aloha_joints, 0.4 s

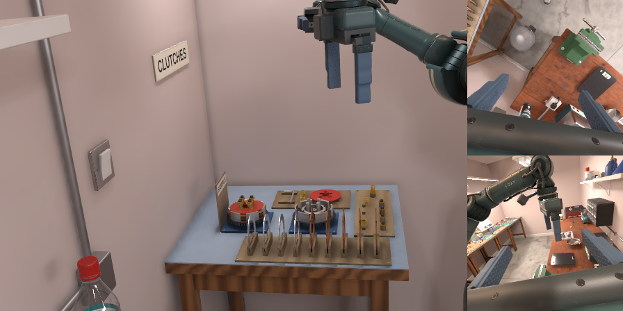R joints 131 48 -110 108 21 21 -85, 449 -4 611, 22 97 -1, 97 -22 5, 110. L joints 140 21 -128 58 -44 103 -154, 516 213 538, 0 0 -100, 0 100 0, 110. Torso joints 500. Base. Camera 823 1022 724, -14 -94 -31, -98 18 -9
[2.436, 0.374, -2.233, 1.015, -0.776, 1.793, -2.684, 1.00, 2.287, 0.835, -1.926, 1.891, 0.362, 0.367, -1.480, 1.00, 0.500, 0.000, 0.000, 0.000]

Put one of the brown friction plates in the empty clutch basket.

[2.436, 0.375, -2.234, 1.016, -0.776, 1.792, -2.684, 1.00, 2.151, 0.898, -1.889, 1.974, 0.733, -0.135, -1.169, 1.00, 0.500, 0.000, 0.000, 0.000]
